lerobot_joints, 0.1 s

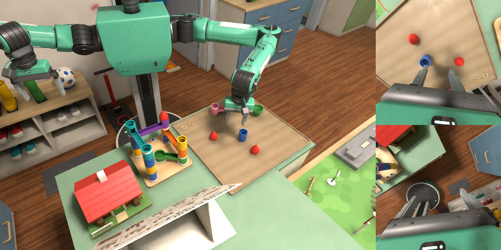R joints 141 66 -119 117 -65 98 -132, 451 -352 1071, 0 0 -100, 0 -100 0, 110. L joints 92 60 -92 104 91 -90 21, 571 346 884, -1 0 -100, -38 -92 0, 54. Torso joints 529. Base. Camera 1192 1 1561, -68 15 -71, 23 97 -1
{"right_j1.pos": 141.5, "right_j2.pos": 66.4, "right_j3.pos": -119.5, "right_j4.pos": 117.4, "right_j5.pos": -64.6, "right_j6.pos": 97.9, "right_j7.pos": -132.4, "right_grip.pos": 100, "left_j1.pos": 92.2, "left_j2.pos": 60.0, "left_j3.pos": -92.2, "left_j4.pos": 103.5, "left_j5.pos": 91.1, "left_j6.pos": -89.7, "left_j7.pos": 21.0, "left_grip.pos": 49, "t1.pos": 529.3, "forward.pos": 0.0, "left.pos": 0.0, "turn_left.pos": 0.0}

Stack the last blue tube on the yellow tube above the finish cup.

{"right_j1.pos": 141.5, "right_j2.pos": 66.3, "right_j3.pos": -119.4, "right_j4.pos": 117.3, "right_j5.pos": -64.5, "right_j6.pos": 97.9, "right_j7.pos": -132.4, "right_grip.pos": 100, "left_j1.pos": 90.3, "left_j2.pos": 62.2, "left_j3.pos": -93.0, "left_j4.pos": 100.7, "left_j5.pos": 89.3, "left_j6.pos": -87.4, "left_j7.pos": 18.0, "left_grip.pos": 49, "t1.pos": 528.8, "forward.pos": 0.0, "left.pos": 0.0, "turn_left.pos": 0.0}
